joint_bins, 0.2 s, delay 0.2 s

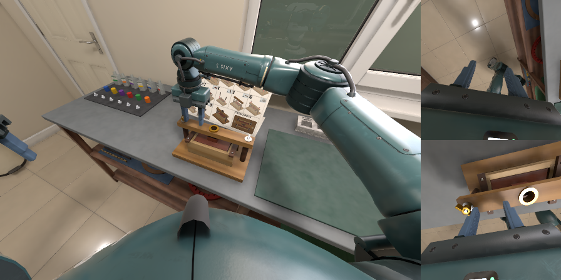R joints 94 5 -87 67 -87 95 89, 515 21 164, 0 0 -100, -45 -89 0, 49. L joints 140 91 -120 115 -81 109 52, 329 429 218, -1 -1 -100, 42 -91 0, 60. Torso joints 349. Base. Camera 110 -6 477, 69 -6 -72, -8 -100 0

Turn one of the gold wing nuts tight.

128 117 127 109 127 127 121 113 128 128 128 128 128 128 128 138 128 128 128 128
